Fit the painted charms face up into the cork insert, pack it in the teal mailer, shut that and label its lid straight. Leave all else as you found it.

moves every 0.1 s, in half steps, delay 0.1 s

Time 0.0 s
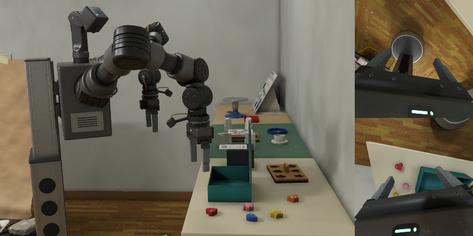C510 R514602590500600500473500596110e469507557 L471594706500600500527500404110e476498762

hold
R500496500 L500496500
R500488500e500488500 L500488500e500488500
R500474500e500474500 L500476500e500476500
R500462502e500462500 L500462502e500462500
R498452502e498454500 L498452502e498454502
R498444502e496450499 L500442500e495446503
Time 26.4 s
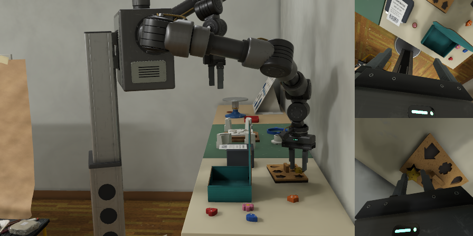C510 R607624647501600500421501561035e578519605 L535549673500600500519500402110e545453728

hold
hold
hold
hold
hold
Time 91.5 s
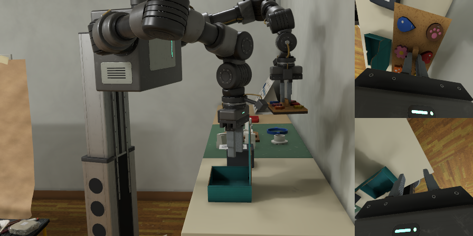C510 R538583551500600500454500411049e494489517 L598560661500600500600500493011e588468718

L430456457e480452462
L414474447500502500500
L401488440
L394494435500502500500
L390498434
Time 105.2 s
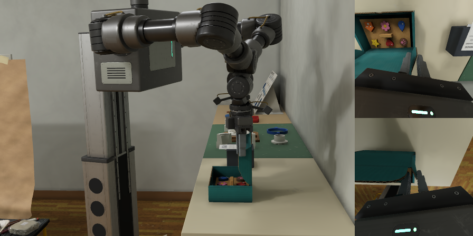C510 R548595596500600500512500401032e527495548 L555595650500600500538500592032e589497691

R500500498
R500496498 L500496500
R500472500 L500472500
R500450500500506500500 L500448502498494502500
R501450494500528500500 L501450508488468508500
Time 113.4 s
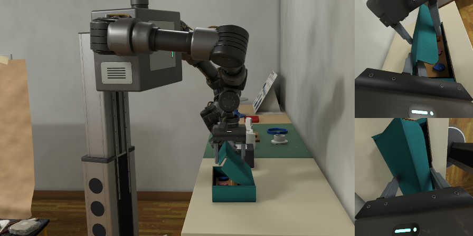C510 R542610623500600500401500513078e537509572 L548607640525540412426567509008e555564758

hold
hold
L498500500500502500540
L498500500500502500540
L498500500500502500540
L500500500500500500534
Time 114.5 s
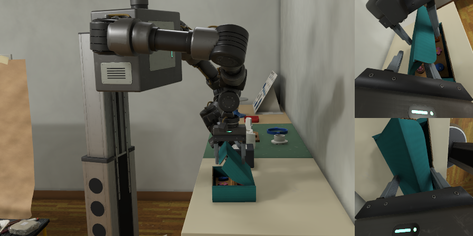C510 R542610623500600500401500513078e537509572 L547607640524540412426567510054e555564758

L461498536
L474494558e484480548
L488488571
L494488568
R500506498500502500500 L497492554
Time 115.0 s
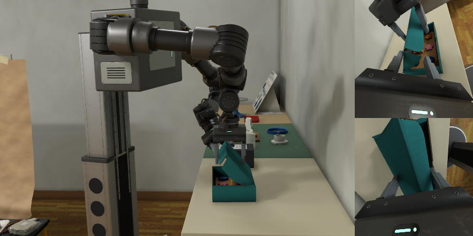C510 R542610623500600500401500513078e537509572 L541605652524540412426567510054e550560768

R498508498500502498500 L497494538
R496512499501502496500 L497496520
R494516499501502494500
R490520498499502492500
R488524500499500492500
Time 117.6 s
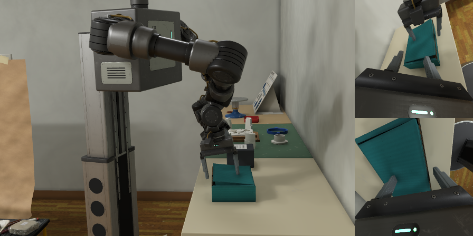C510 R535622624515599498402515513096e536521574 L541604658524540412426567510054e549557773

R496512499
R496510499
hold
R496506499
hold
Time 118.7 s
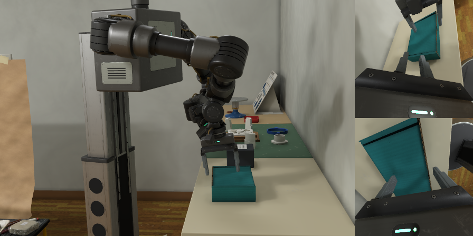C510 R536614622511599499402511514095e536511570 L539603669543547422432573506028e531564778

R517444458502500514500 L477494608536450478500
R517454462502500514500 L479494600532454479500e311534500
R517464471500500512500 L478492604532452479500e288508504
R512472478501500508500 L474488613534450478500e275482500
R506482489 L473486609534454478500e301468490
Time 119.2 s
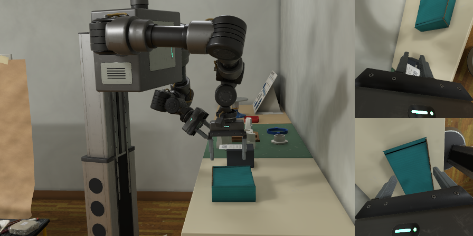C510 R540602613500600500401500514095e534501561 L534601693574553459443582503028e487570780

R501492492500500502500 L473488595532460479500e345466483
L483498564523472486500e398474482
L492512535512484492500e446486486
L500516514e477494494
Le492498497
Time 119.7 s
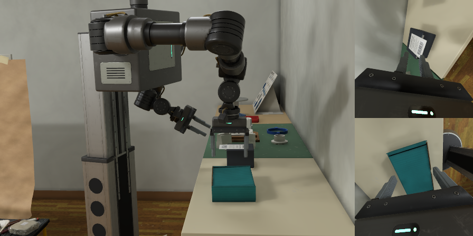C510 R541601612499600500401499514095e534500560 L529600709587548487452588506028e464564778

hold
hold
hold
hold
hold
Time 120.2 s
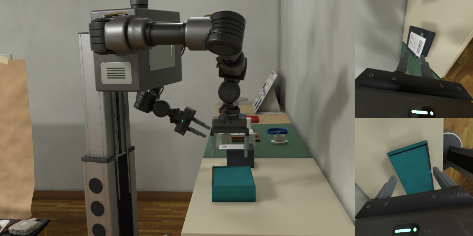C510 R541601612499600500401499514095e534500560 L529601710587548488453588506028e464564778

L513520498497500483500e497502495
L523542496496500467500e489508484
L529558495496500455500e479516468
L529560495494500454500e474524451
R500500500 L529552497494500462500e475528445
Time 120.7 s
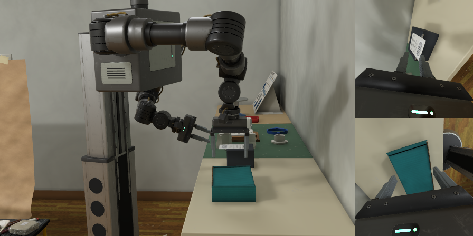C510 R541601612499600500401499514095e534500560 L534609709595528487473596504028e461567772

L529540497497500473500e482526450
L529524495499500484500
L531512495
L533506498500500498500
L531504497
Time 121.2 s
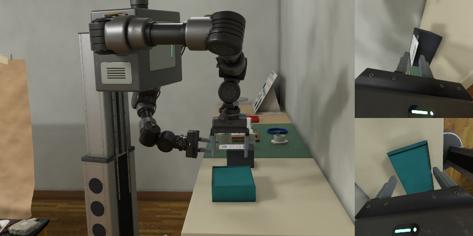C510 R541601612499600500401499514095e534500561 L541616708599510486490600501028e461572765

L521502498
hold
hold
hold
L498500500500500500472
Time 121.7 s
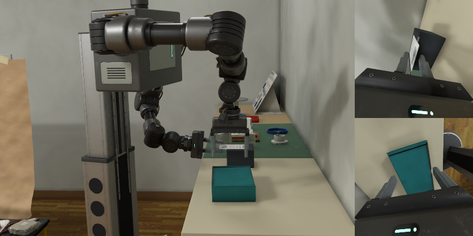C510 R541601612499600500401499514095e534500561 L544616708599510486490600501028e462573765

hold
L500500500
hold
hold
hold
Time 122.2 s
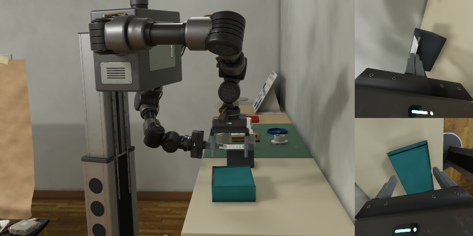C510 R541601612499600500401499514095e534500561 L544616708599509486491600501000e462573765

L500502500
L498492502
L494480501
L485464504
L475454504
L468442498502502502500
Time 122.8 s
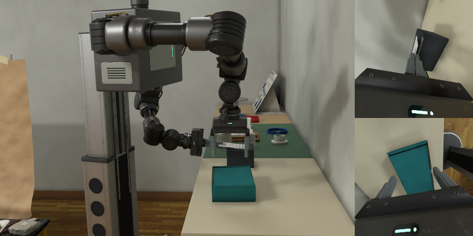C510 R541601612499600500401499514095e534500561 L543611708599510486490599501000e460570768

L466438488501508504500
L479450456501526504500
L498468420503544505500
L515484393504558503500
L519492381506566503500
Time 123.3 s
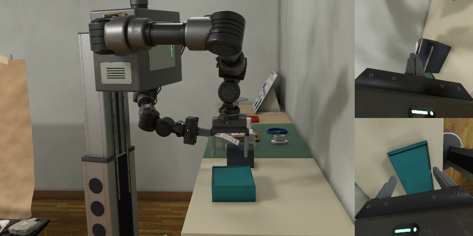C510 R541601612499600500401499514095e534500561 L538600698594514469487599506000e466566777

L519496377504570503500
L515498379504570503500
L515500379504570503500e650514514
L513504380506568503500e656512501
L512506382505570505500e663508488
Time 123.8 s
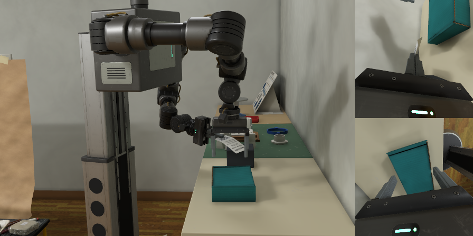C510 R541601612499600500401499514095e534500561 L542599670564517425491598515000e497569781

L512512384507570505500
L513514389507570505500
L512514395508568503500
L512514409506560503500
L509512424506552503500
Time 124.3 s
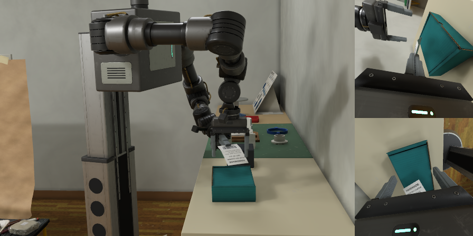C510 R541601612499600500401499514095e534500561 L544602643515522404499597522000e531571770

L506508444505538505500
L505504460504526503500
L502504478502514502500
hold
L500500500
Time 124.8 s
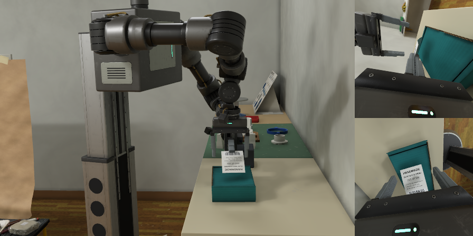C510 R541601612499600500401499514095e534500561 L545604633492524403502597524000e543571761

hold
hold
hold
R503524505500498500460 L500522500500502498500
R507550509500496498460 L500542502502502498500
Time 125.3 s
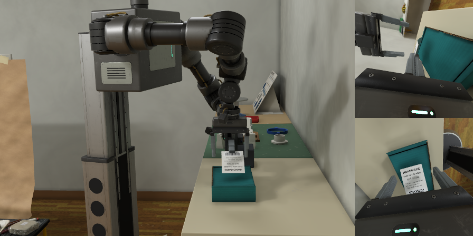C510 R541602612499600500401499513095e534501561 L545604633491525403502597525000e543571760

R508568512500496498460 L499552506506502499500
R510568512500496498460e504550523 L500546510512500500500
R508562512500496500464 L500538512514500498500
R506552511500496498500 L500532512514500498500
R503538507 L501520508
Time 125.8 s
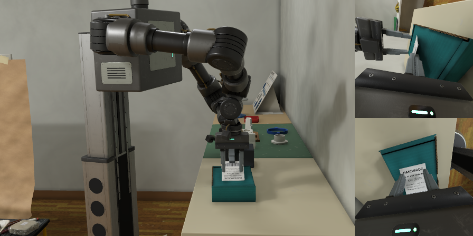C510 R543617615499600500400499510040e534513566 L545615635491533406503594533000e543571760

R502528502 L502508502504500499500
R500520498
R500514498
R500512500
R500514500
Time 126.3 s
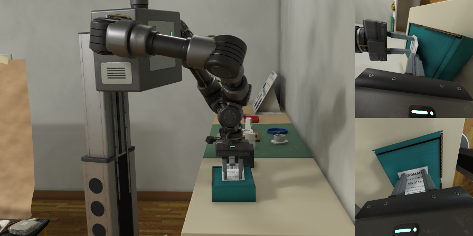C510 R543621615501600500400501509039e534516566 L545616635491535407504594534000e543571759

hold
hold
R500514500
hold
hold
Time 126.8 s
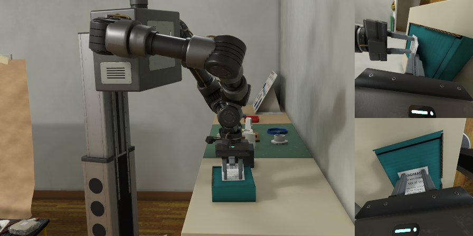C510 R543621615502600500400502509039e534516566 L545616635491535407504594534000e543571759

R498514500501500504500 L500500500500500502514
hold
hold
hold
L500500502
hold
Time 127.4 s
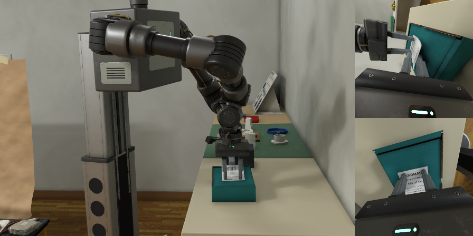C510 R543621615502600500400502509039e534516566 L545616635491534407504594534014e543571759

L501498508
L504494521500500502500
L504488533
L507482540
R498508500 L506466546
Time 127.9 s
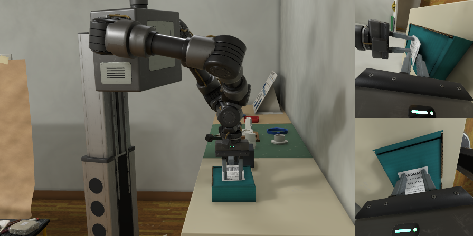C510 R543621615502600500400502509039e534516566 L545614641491534407503594534014e543568764

R498498500 L507444552
R499490506 L507436564
R501482518 L507440576
R502484535 L505454576
R504492549 L504468560
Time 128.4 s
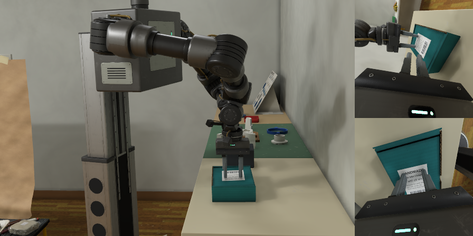C510 R544619618500600500400500509040e535515568 L547601656491535407503594535014e543555780

R502504547 L504484535
R503510529 L502494514
R502514511e503506517
R500514502
R498512500
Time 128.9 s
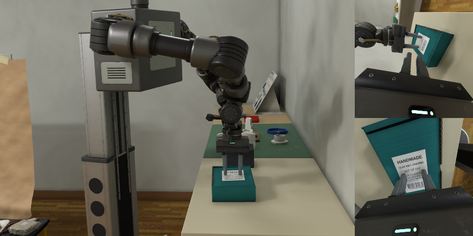C510 R544621624500600500400500509040e537517575 L547599661491534406503594534014e543551784

R498510502
hold
hold
R498504502
R498498502
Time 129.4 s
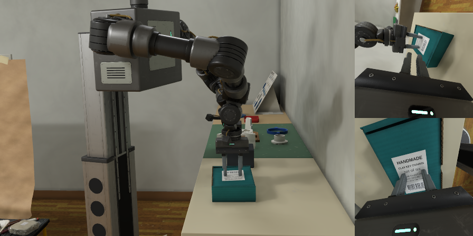C510 R544621624501600500400501510040e537517575 L547599661491534406503594534014e543551783

R499490508
R501484518
R502484535
R504494547
R504504545
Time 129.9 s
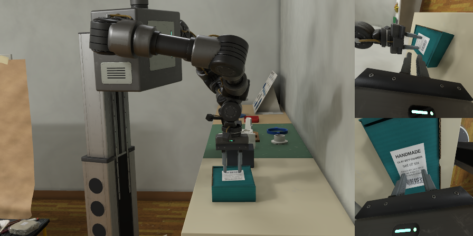C510 R545619630500600500400500509040e538516579 L547599661491534406503594534014e543551783

R503512529
R502514513
R500512502
R500510500
R498508500
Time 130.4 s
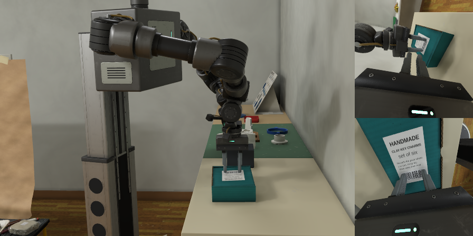C510 R545621634500600500400500509040e538519583 L547599661491534406503594534014e543551783

R498510500
hold
R498496498
R499470496
R497442481e506448477
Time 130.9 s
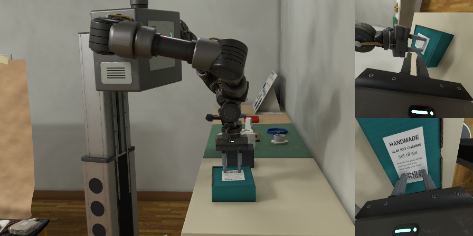C510 R545620634500600500400500509040e538518582 L547599661491534406503594534014e543551783

R497422461 L500498500
R493420444
R494424438
R495440446
R497456461
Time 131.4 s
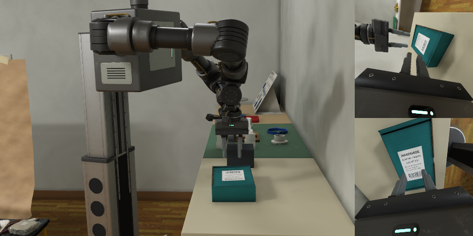C510 R544602622500600500400500509040e537503570 L547599661491534406503594534014e543551784

R498474479
R500488490
hold
hold
hold
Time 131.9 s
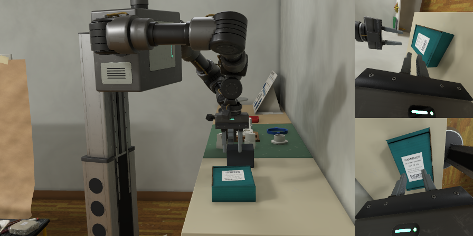C510 R544599619500600500400500509040e536500567 L547599661491534406503594534014e543551784

hold
hold
R498482502500500500540 L500482500500500500540
R498464500500500500540 L500464500500500500540
R500452500500500500540 L500452500500500500540
R500454500500500500540 L498454500500500500540
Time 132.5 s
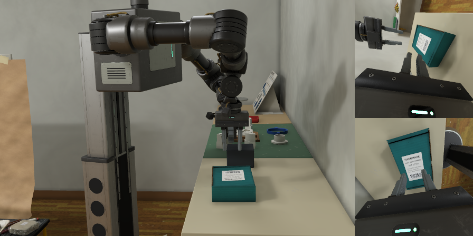C510 R544595619500600500400500509049e536496566 L548595661491534407503594534014e544548785

R500462500500500500540 L500462500500500500540
R500472500500500500529 L500470500500500500540
R500486500 L500484500500500500540
R500494500 L500494500500500500540
L500500500500500500540
